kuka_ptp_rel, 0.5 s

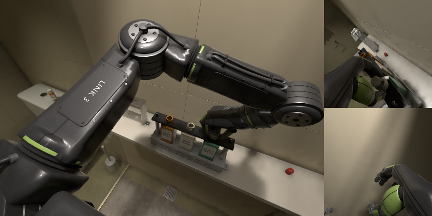R joints 147 17 -66 41 81 -107 19, 436 -168 690, 26 5 -96, 95 16 26, 52, tips 15 13 124, 24 81 126, 6 80 125, -10 40 66, -21 39 59. L joints 109 -3 -102 90 98 -113 162, 414 -4 169, 1 1 -100, -26 -96 -1, 23, tips 15 -28 124, 24 -67 125, 6 -65 125, -10 -43 56, -22 -42 51. Torso joints 439. Base. Head 25 44. Camera 97 33 536, 66 30 -69, 42 -91 0

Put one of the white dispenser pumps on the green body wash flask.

R: PTP_REL {A1 -0.01, A2 -0.14, A3 -0.05, A4 -0.35, A5 -0.05, A6 0.09, A7 -0.21}
R: GRIP(52.4)
L: PTP_REL {A1 6.12, A2 14.72, A3 -3.14, A4 25.08, A5 -22.10, A6 25.92, A7 -42.33}
L: GRIP(8.0)
